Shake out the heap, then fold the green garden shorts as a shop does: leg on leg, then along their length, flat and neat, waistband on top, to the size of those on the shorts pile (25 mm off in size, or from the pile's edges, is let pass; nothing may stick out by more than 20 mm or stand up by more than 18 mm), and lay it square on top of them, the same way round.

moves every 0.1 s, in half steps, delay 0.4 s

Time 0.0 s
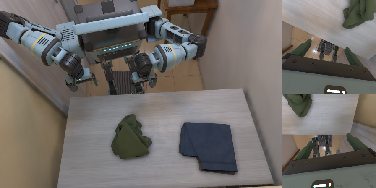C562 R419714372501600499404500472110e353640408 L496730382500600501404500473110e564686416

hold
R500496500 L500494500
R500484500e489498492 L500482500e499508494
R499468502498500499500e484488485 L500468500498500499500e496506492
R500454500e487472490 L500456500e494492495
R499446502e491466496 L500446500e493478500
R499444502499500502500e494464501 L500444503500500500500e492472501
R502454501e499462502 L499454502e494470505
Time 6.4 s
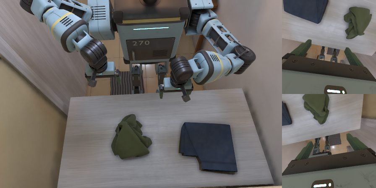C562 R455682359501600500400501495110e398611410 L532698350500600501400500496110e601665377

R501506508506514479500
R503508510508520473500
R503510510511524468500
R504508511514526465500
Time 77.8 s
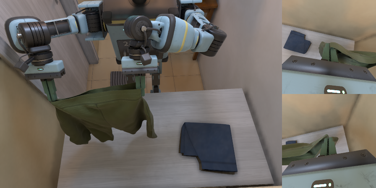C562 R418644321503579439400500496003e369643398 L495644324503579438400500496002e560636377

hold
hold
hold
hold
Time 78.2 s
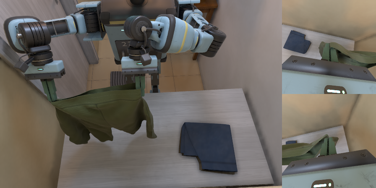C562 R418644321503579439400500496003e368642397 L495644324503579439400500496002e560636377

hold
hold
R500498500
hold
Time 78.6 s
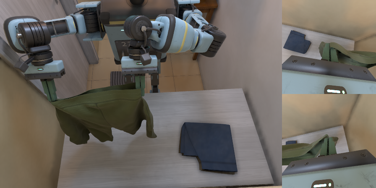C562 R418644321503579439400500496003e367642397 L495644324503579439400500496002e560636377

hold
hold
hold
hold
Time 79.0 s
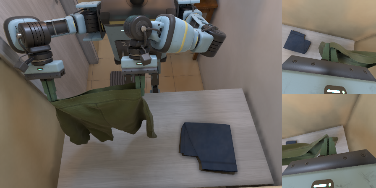C562 R418644321503579439400500496003e367642397 L495644324503579439400500496002e560636377

hold
hold
hold
hold
hold
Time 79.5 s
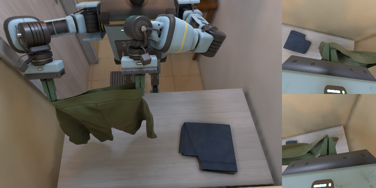C562 R418644321503579439400500496003e367642397 L495644324503579439400500496002e560636377

hold
hold
hold
R496496505503500510500 L506502502504500491500e495484506
R493492510507502518500 L512504504509498482500e489470514
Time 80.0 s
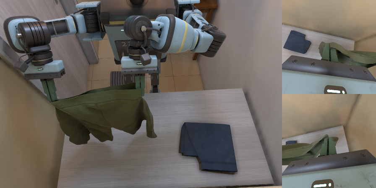C562 R418644321503579439400500496003e367642397 L495644324503579439400500496002e560636377

R492490511509502522500 L514502505509498479500e484464518
R492490511507500523500 L512500507509498479500e483464520
R492494511507500523500 L514504505510498480500e481466518
R493496510507502520500 L512504504510498480500e481474516
R495494506503502512500 Le487482510
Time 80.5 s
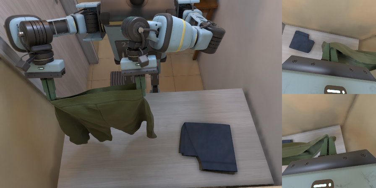C562 R417643322496581441400492496003e369640396 L497645325510581442401509496002e558633378

R498496496 L504498495
R501488466 L503488467501500498500e481490508
R504480435500500500500 L502480434e457488510
R504478418 L503476417e440498507
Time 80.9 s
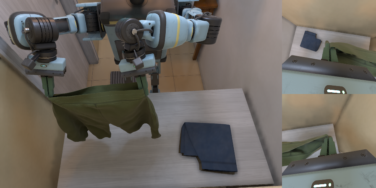C562 R415641324483582446403477496003e373636395 L499645326522582448403523496002e555626382

R502488428 L504486428
R500510483 L502512481
R499542537 L499544534
R496554562 L499554562
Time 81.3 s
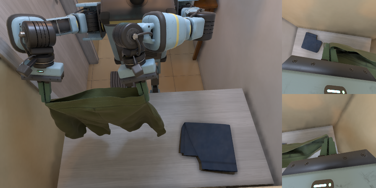C562 R415638315482583446403476496003e378634392 L500643316523583449403524496002e549624384

R497554563 L497554563
R497558558 L497558558
R497560558e457526530 L498560556e535510497
R497550550e464520528 L498550549e527508498
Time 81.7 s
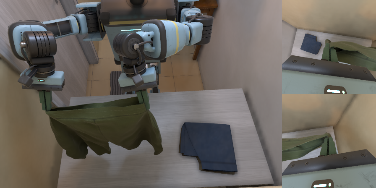C562 R416643314482582446403476496003e379635389 L500648315523582448403524496002e548626382

R499506512 L499506512e502498501
R503464467 L503464467
R506442442 L503442442
R504444438 L504444438
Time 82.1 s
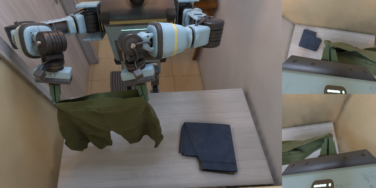C562 R415656326482582446403476496003e369642396 L499660327523582448403524496002e558629381

R502442441 L505442441
R502438444 L502440444
R501446448 L501446448
R500486487 L501484486
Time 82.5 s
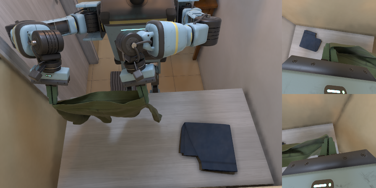C562 R415649319482582446403476496003e372640394 L500653321523583449403524496002e555628381

R499532532e466512519 L499530532
R497554558 L499554557e566504492
R497554563 L497556563e555504497
R497556560 L497554560
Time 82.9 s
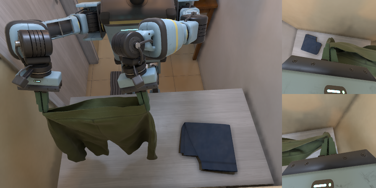C562 R416637308482583447403476496003e383634387 L500642309523583449403524496002e543626383

R497560558 L497560558
R497558553503500500500 L497558553
R498516519 L500518517500500500500
R501470473 L503468472
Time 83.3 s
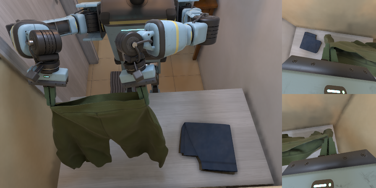C562 R415648320482582445403476496003e374638393 L500653321523582447403524496002e554627382

R504444445 L503444447
R504442438 L503444440
R503442440 L503442440
R502440444 L503440442498500499500
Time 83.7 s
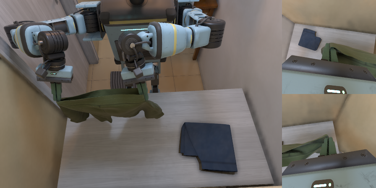C562 R415655327482582446403476496003e367643397 L499660328523582448403524496002e559629380

R503442447 L504442445
R501476478 L501476478
R499522524e472510517 L497522523e530498497
R496552552e445526529 L497550553e559500495
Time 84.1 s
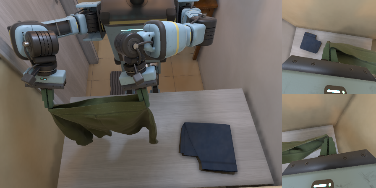C562 R415643313482583447403476495003e377637390 L500647315523583449403524496002e551627382

R497554560e445532529 L499552562
R497538543e466522519 L499538544
R498520516e486508509
L500502500
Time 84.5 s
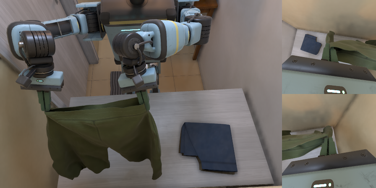C562 R416642312482583447403476496003e381635389 L500646313523582448403524496002e547626382

hold
hold
hold
hold
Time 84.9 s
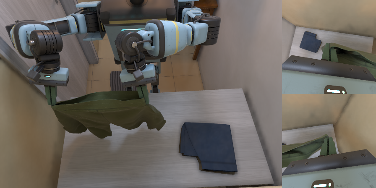C562 R415649320482582446403476496003e373639393 L500653321523582448403524496002e555627382

L500500500
hold
R501502498
hold
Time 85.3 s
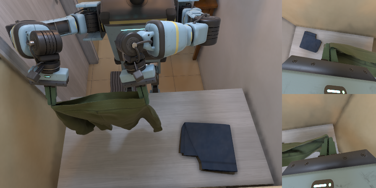C562 R415649319482582446403476496003e373639393 L500653321523582448403524496002e554627382

R500500500
hold
hold
hold
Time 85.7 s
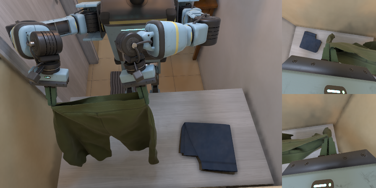C562 R415649319482583446403476496003e373639393 L500653321523582448403524496002e554627382

hold
hold
hold
hold
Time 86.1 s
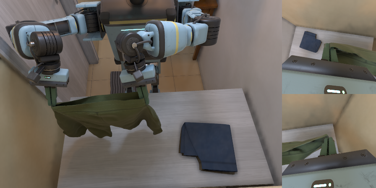C562 R415649319482583446403476496003e373639393 L500653321523582448403524496002e554627382

hold
hold
hold
hold
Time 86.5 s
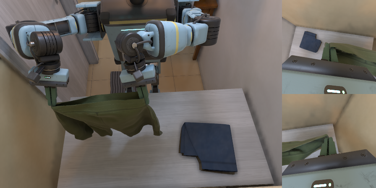C562 R415649319482583446403476496003e373639393 L500653321523582448403524496002e554627382

hold
hold
hold
hold
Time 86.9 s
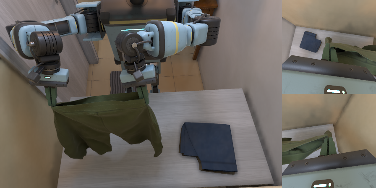C562 R415649319482583446403476496003e373639393 L500653321523582448403524496002e554627382

hold
hold
hold
hold
